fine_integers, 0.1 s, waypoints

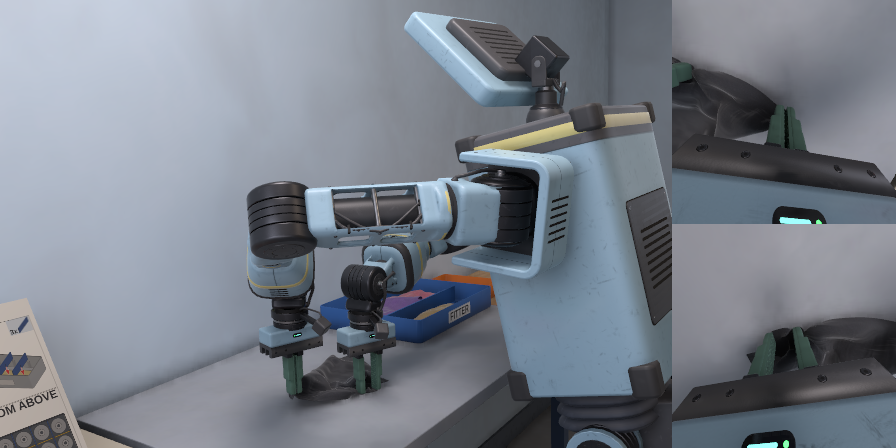R 350 153 14, 0 0 -100, 36 93 0, 26. L 420 297 45, 0 -1 -100, 33 94 0, 2. Base. Camera -451 1272 534, 60 -78 -14, -79 -60 -5
35018,15300,1418,-5797,-30863,-51,2607,41982,29711,4472,5254,30934,-84,244,0,0,0

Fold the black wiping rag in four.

35068,15502,1116,-5771,-30811,-67,1434,42002,29684,4437,5173,30917,-92,0,0,0,0
